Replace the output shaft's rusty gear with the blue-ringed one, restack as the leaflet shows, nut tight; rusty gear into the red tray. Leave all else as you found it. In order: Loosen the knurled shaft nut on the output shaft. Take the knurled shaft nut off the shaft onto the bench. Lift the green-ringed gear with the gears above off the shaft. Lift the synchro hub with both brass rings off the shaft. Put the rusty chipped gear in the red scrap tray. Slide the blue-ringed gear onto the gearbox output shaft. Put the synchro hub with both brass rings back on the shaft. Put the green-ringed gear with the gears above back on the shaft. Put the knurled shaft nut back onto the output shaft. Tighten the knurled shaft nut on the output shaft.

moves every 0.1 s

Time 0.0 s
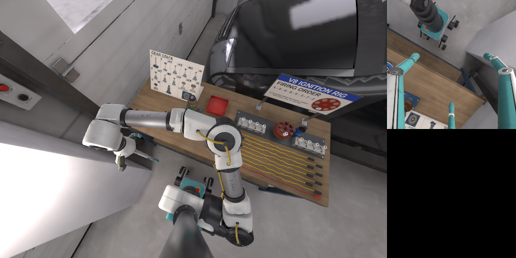C570 R435664275500600500406500535175t500404700i583548700m417548700e524593276

R500499499
R504499504500505500500t500506500i495497500m505497500
R510498513500513500500t500512500i490494500m510494500
R519497526500520500500t500512500i490494500m510494500
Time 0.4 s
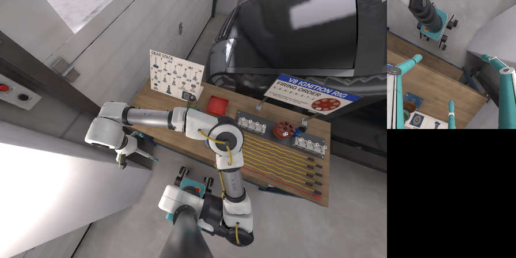C570 R437664278500600500409500543161t500413700i575543700m425543700e526592277

R528496538500523500500t500511500i491495500m509495500
R534496547500525500500t500511500i490495500m510495500e531499505
R538496552500525500500t500511500i490495500m509495500e533500505
R539495553500525500500t500511500i491495500m509495500e530500504
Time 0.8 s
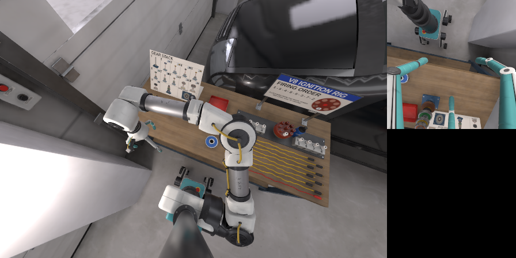C570 R446663291500600499423500564136t500426700i565538700m435538700e535592278

R539495554501525500500t500511500i491494500m509494500
R539495554501525499500t500505500
R539495554501525499500t500521499i473484499m527485499
R538496554500525499500t500501500i498499500m502499500e518505504
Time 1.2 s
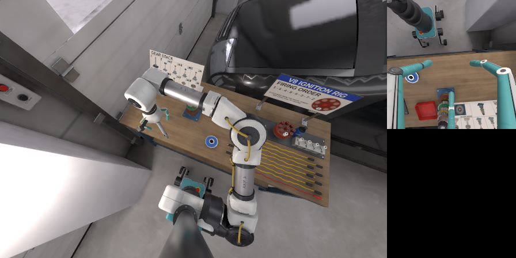C570 R461662312500600500448500585092t500445700i544525700m456526700e543593280

R538496554501525500500t500511499i487493499m513493499
R538495553501525500500t500490500i513507500m488507500
R539495554501524500500
R539495554500524499500i510506500
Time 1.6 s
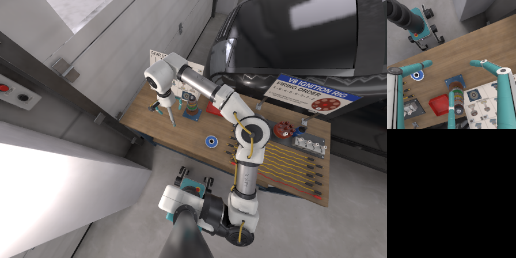C570 R472661329499600500471500596107t500439700i552529700m449530700e548596282

R538495554500525499500t500498500e500512508
R538496554501525499500e497512508
R538495553501525499500e493514509
R537495552501525499500
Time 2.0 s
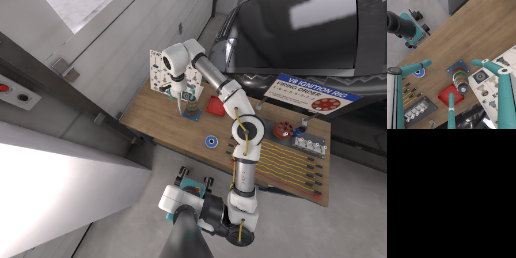C570 R487659350500600499503501600113t500437700i555532700m446532700e548600284

R535496550501525499500
R530497543501525499500
R523497533501524499500
R514497521501519500500
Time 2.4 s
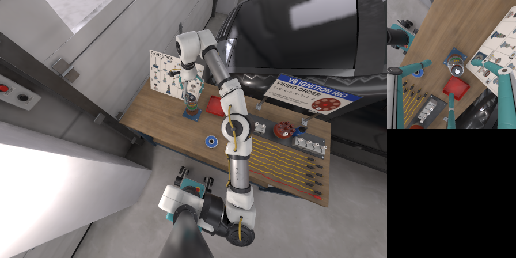C570 R497658364500600499532501595113t500437700i555532700m446532700e542607288

R507498510501512500500
hold
hold
hold
hold
